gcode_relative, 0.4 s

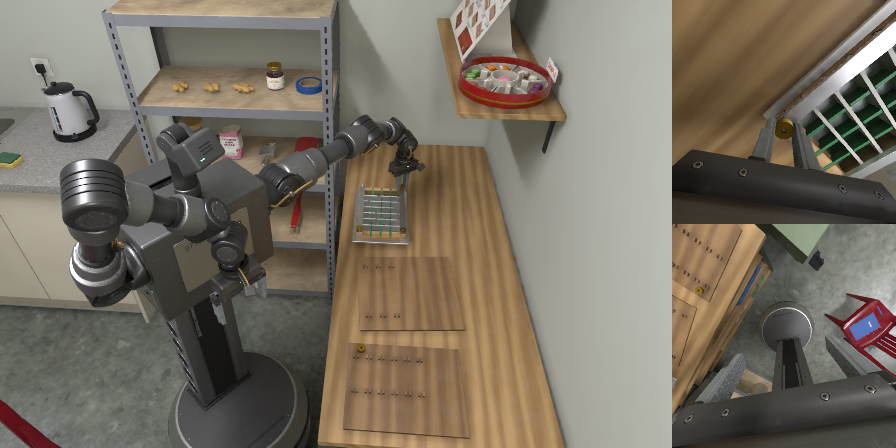R 289 -40 331, 0 0 -100, 0 -100 0, 110. L 31 898 63, 0 0 -100, -25 -97 0, 23. Base. Camera 1005 -411 1268, -54 52 -66, 70 72 -1

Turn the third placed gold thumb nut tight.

T2 G91 G1 X-0.2 Y0.3 Z-0.1 A0.0 B0.0 C-16.7 S0.0
